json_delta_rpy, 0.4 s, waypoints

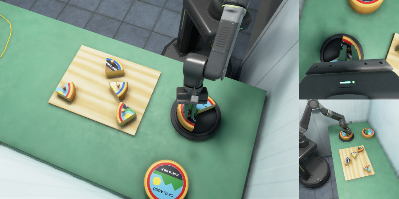R 520 -424 925, 45 -18 -88, -38 -92 0, 13. Camera 744 -684 1826, -35 14 -92, 38 92 0

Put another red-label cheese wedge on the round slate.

{"arm": {"position": {"x": -0.6, "y": 0.9, "z": -17.1}, "grip": 0.10}}
